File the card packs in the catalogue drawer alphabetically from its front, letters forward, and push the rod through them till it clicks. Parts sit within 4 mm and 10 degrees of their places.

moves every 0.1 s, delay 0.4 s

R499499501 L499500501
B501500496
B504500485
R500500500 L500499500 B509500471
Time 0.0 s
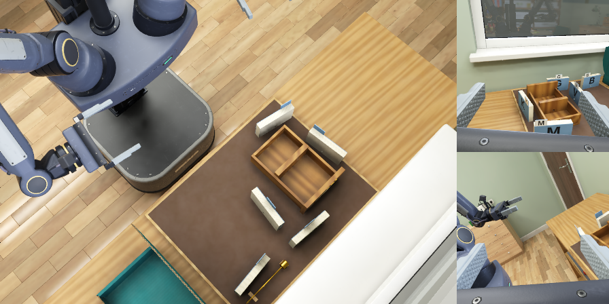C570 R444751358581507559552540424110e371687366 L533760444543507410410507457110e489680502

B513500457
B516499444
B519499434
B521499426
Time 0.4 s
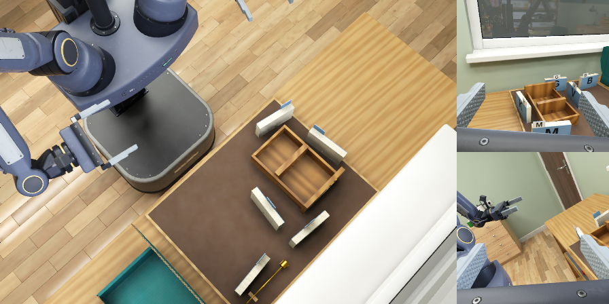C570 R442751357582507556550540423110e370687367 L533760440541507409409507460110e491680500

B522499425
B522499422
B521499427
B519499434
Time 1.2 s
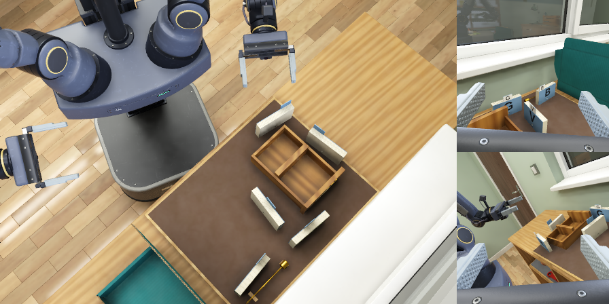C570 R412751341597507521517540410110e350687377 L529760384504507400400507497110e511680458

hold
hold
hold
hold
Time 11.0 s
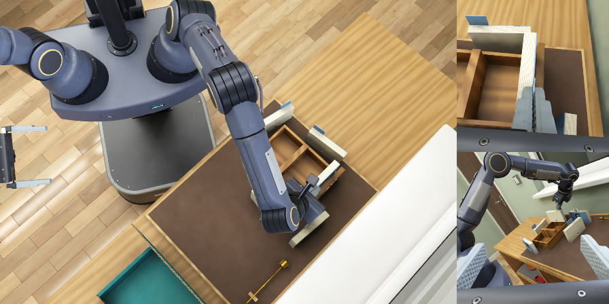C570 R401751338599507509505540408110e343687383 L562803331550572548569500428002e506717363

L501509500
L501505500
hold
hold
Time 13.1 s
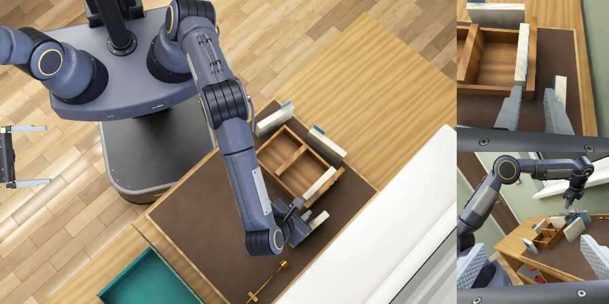C570 R401751338599507509505540408110e343687383 L552802315551572547567500426026e502727356

R500499502 L505506504
hold
hold
hold
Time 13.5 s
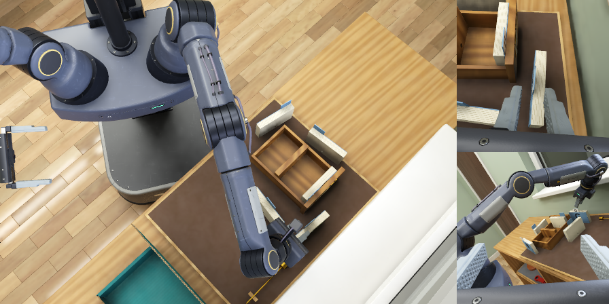C570 R401751338599507509505540408110e343687383 L553807305553572544564500423026e501742352

L502501503
L504503505500501500500
L507507507
L508509507
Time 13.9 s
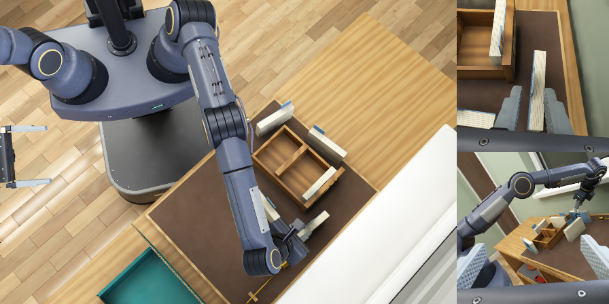C570 R401751338599507509505540408110e343687384 L554809306554572544563500423026e502743352

L509511508
L509510508
L507508507
L505506506500500500474
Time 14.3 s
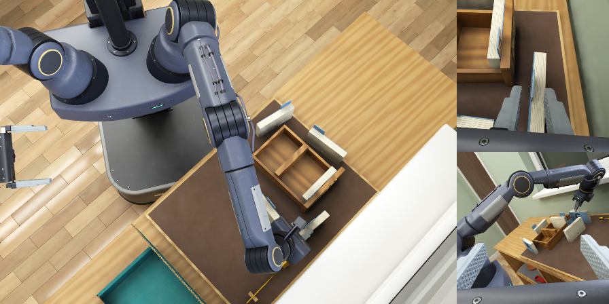C570 R401751338599507509505540408110e343687384 L556811308554572544563500422026e503741353

hold
hold
L500499501
hold
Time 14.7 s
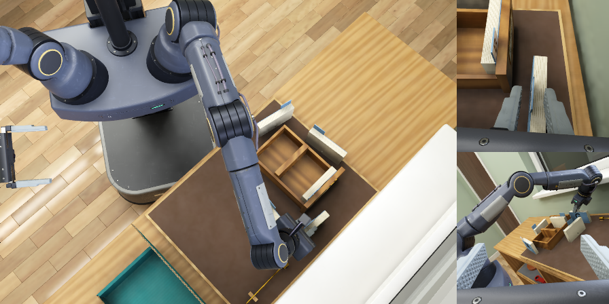C570 R401751338599507509505540408110e343687384 L559815310554572544563500422026e505742353

hold
L500499501
L500494501
L500487501
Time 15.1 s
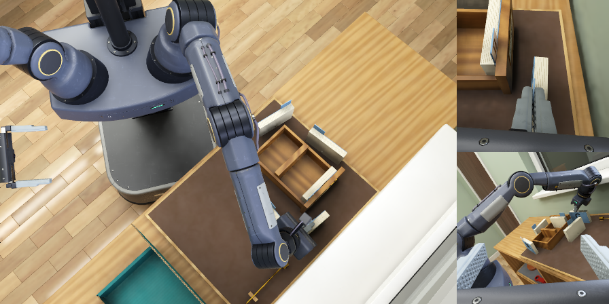C570 R401751338599507509505540408110e343687384 L559815310554572544563500422002e505742353

L500475501
L500464501
L500452501
L500446502500502500500
L502450504500509500500
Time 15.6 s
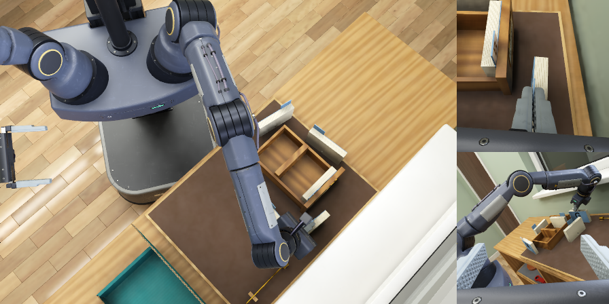C570 R401751338599507509505540408110e343687384 L559813310554572544563500422002e505740354

L505461507500517500500
L507475508500526500500
L508490510500531500500
L507498510500534500500
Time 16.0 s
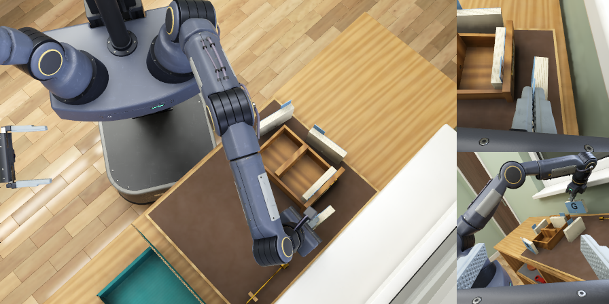C570 R401751338599507509505540408110e343687384 L559795310554572543562500421002e505729357

L506500510500535500500
L505500510500535500500
L504500510500534500500
L503500510500535500500
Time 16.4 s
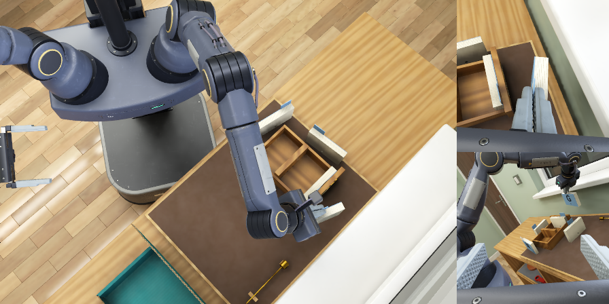C570 R401751338599507509505540408110e343687383 L562785313566572523533500406002e504708368

L503500510500535500500
L503499510500534501500
L502499510500534501500
L501499510499535500500
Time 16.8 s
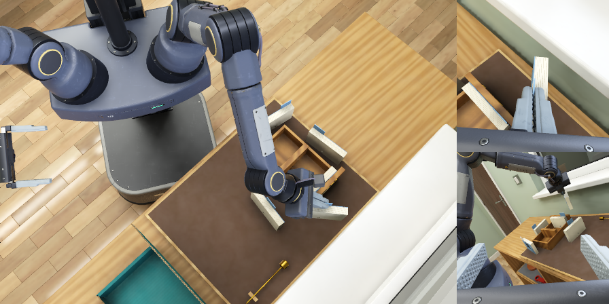C570 R401751338599507509505540408110e343687383 L564785317569572489483500401002e507694383

L500500511499534500500
L499500512500533500500
L499500512500532500500e531505533
L499498513500532500500e527507528
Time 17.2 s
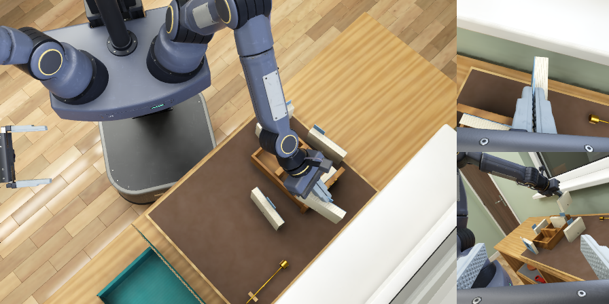C570 R401751338599507509505540408110e343687383 L566785320554572457438500422002e512687397

L499498513500533500500e520507518
L499499514500535500500
L499499514499535500500
L499499516499535500500
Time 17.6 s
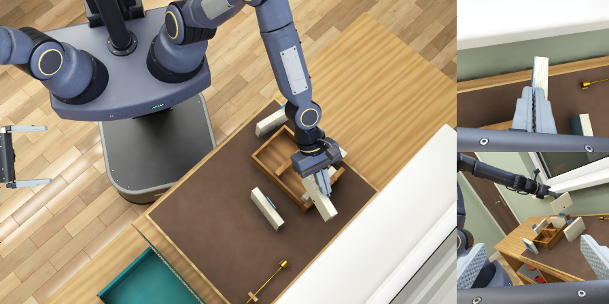C570 R401751338599507509505540408110e343687383 L565785325528572437409500459002e522687410

L498499517500535500500
L498499518500535500500
L498499518500534500500
L499504517500530501500
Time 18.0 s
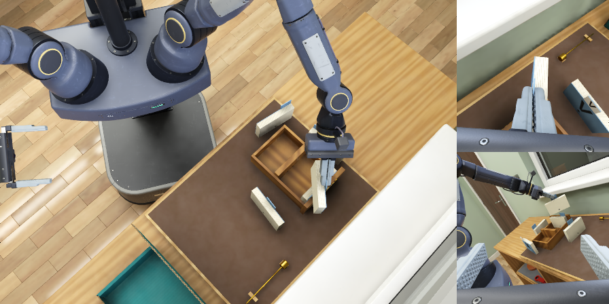C570 R401751338599507509505540408110e343687383 L565785330496572431400500506002e529691415

L499512514500524501500
L499516508499515501500
L499514503499506500500
L498508501
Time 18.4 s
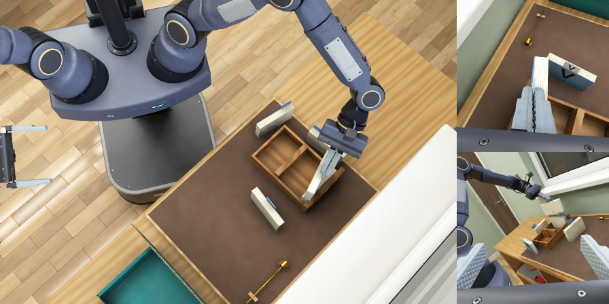C570 R401751338599507509505540408110e343687383 L565785337464572441415500553002e537698413

L498503501
L499500501500500500500
hold
hold
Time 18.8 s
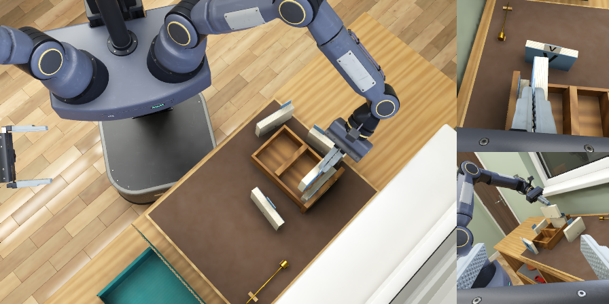C570 R401751338599507509505540408110e343687383 L565791341450571451430500572002e542705409

L499502501
L499507501500501500500
L499513501
L499518500
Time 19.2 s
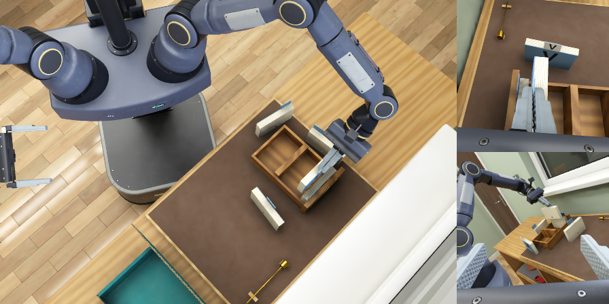C570 R401751338599507509505540408110e343687383 L565792341450572451430500572002e543705409

L499521500
L499523501
L500521501
L500520501
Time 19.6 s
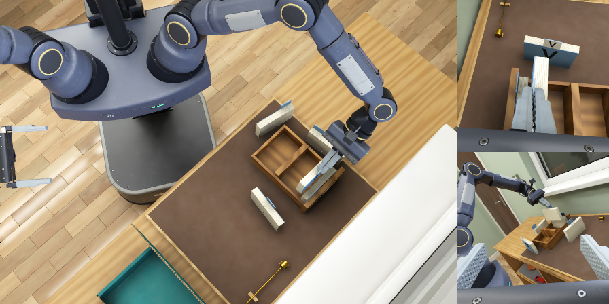C570 R401751338599507509505540408110e343687383 L565795341449572452431500572002e544707408

L500519500
L501516500
L500513500
L500510500
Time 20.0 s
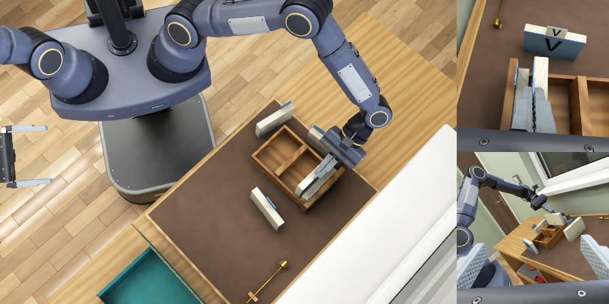C570 R401751338599507509505540408110e343687383 L565805341449572452431500572002e547712406

L500506500
hold
hold
L500500501500500500510
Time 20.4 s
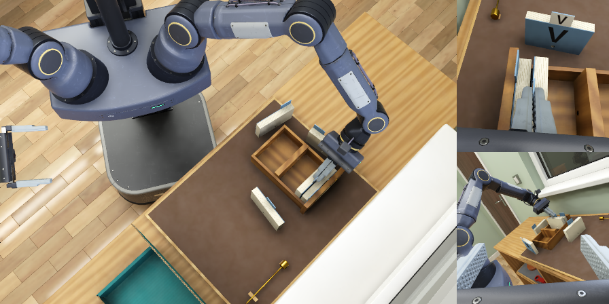C570 R401751338599507509505540408110e343687383 L565812341449572452431500572002e549717404

hold
hold
hold
hold
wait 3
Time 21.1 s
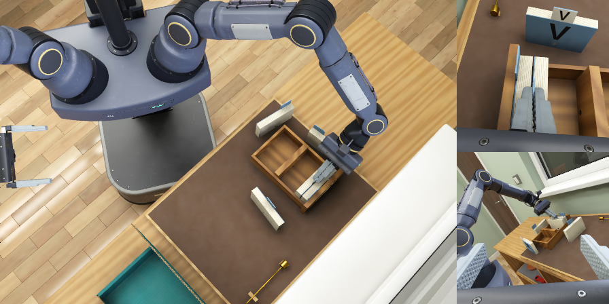C570 R401751338599507509505540408110e343687383 L565814340450572452431500572002e549718404

hold
L501496502
L503492505
L509485510
L514478515500500500514
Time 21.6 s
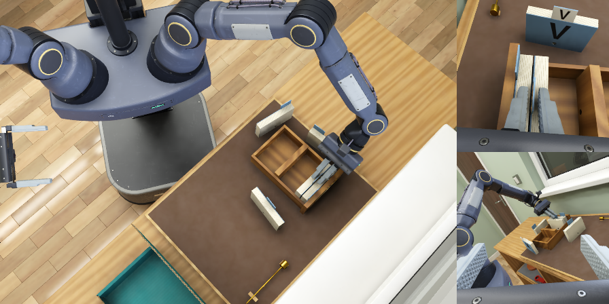C570 R401751338599507509505540408110e343687383 L565814340449572452431500572012e550718404

L516475520501495499500
L514476524502488498500
L508483524504479497500
L501492522505473497500
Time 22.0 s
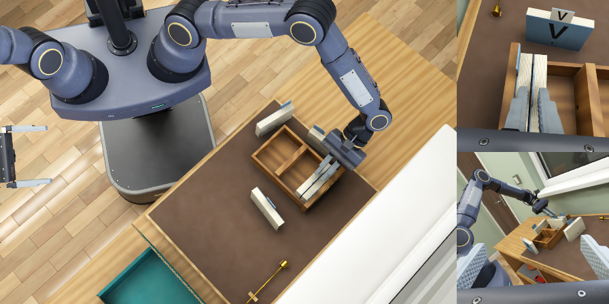C570 R401751338599507509505540408110e343687383 L568810343450572452431500572012e549717405

L496498522506468497500
L496499523507466497500
L496499523508467497500
L495499524508467498500
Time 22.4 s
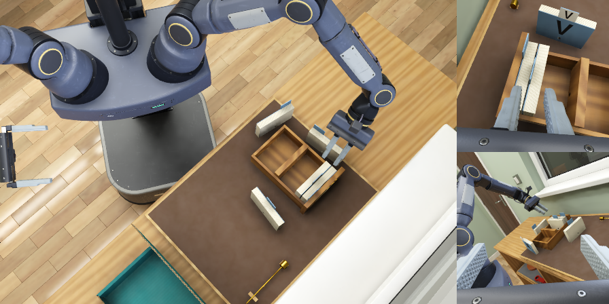C570 R401751339599507509505540408110e343687383 L573802352463575445417500556026e545707412

L495500525508466500500
L495500525508467501500
L495499525508467502500
L494499526508467502500
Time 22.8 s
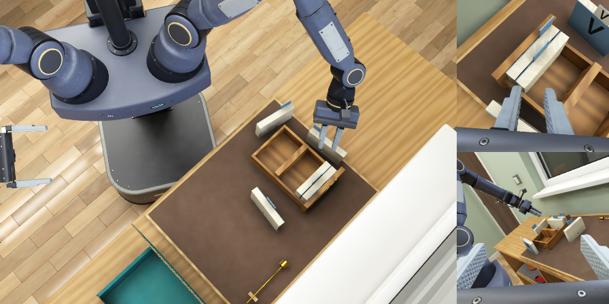C570 R401751338599507509505540408110e343687383 L571802361493582443401500512026e535694419

L493499526507468503500
L493500525506468504500
L496506520505472504500
L500515512504479503500
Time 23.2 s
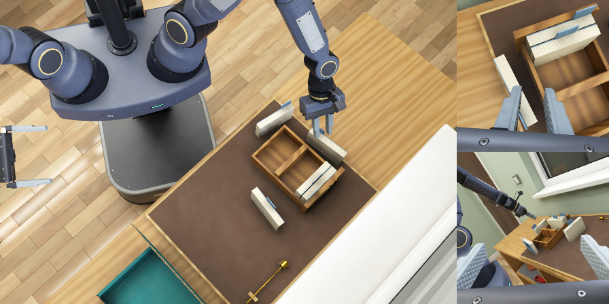C570 R401751338599507509505540408110e343687383 L569802371517588455407499464026e525686423

L503519505503488502500
L504516501501495501500
L502510500
hold
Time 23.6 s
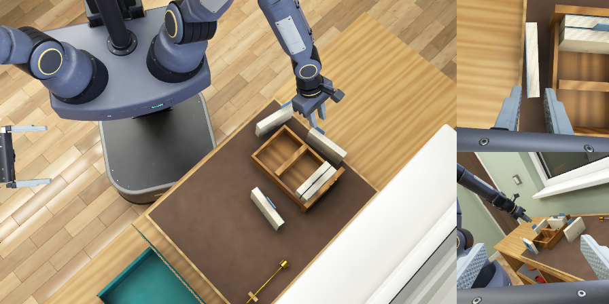C570 R401751338599507509505540408110e343687383 L567803380528592472429500429026e516682418

L500500500
hold
hold
hold
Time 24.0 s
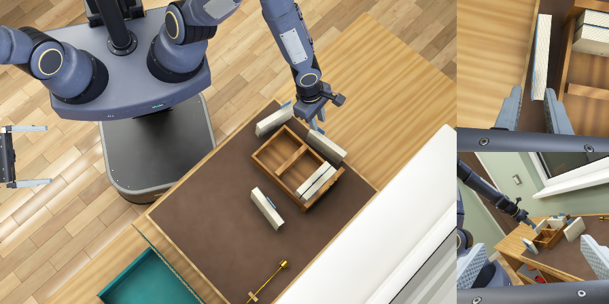C570 R401751338599507509505540408110e343687383 L568809380528593476435500424026e520685412

L501503500
L502507499
L503511498
L504513497
L504512497
L503510498500500500474
